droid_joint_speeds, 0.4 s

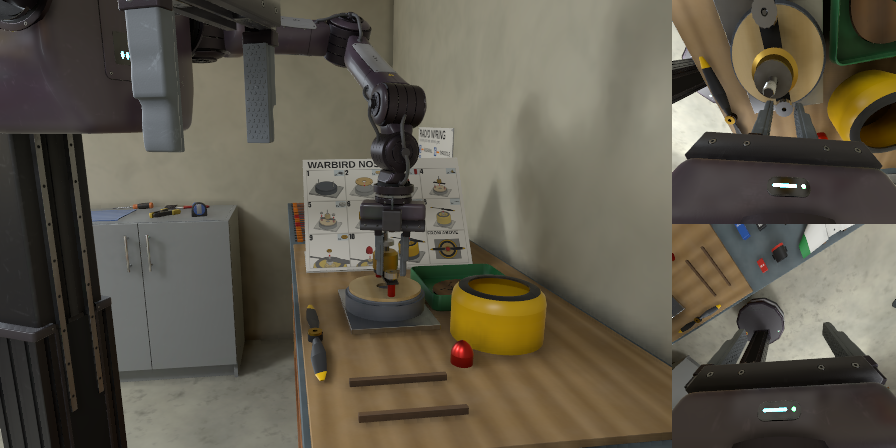R joints -22 135 25 119 -64 33 146, 420 -292 370, 0 0 -100, 0 -100 0, 110. L joints 93 44 -121 102 -61 -4 -116, 445 219 117, -1 0 -100, 99 15 -1, 30. Torso joints 902. Base. Camera 592 -578 374, -29 93 -21, 95 30 -1

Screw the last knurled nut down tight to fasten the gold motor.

[0.01, 0.01, 0.01, 0.00, -0.01, 0.02, 0.00, 0.00, -0.18, 0.08, 0.29, -0.01, -0.17, -0.10, 2.17, 0.73, -0.007, 0.000, 0.000, 0.000]
